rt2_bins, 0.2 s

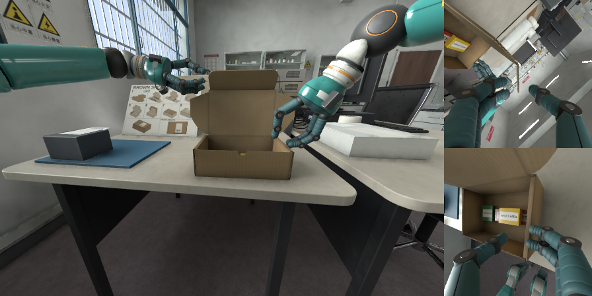R 561 -101 95, 19 50 -85, 16 -87 -47, 31, tips 0 -25 145, 12 26 146, -12 20 142. L 652 131 248, 20 -97 -14, 69 4 73, 35, tips 0 27 146, 12 -26 146, -12 -25 147. Base. Head 7 18. Camera 186 11 187, 94 11 -31, 12 -99 0

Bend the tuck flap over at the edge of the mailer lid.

0 128 128 128 128 128 128 185 128 128 128 128 128 128 128 128 128 129 156 126 126 151 140 184 128 128 128 128 128 128 128 128 128 128 128 128 128 128
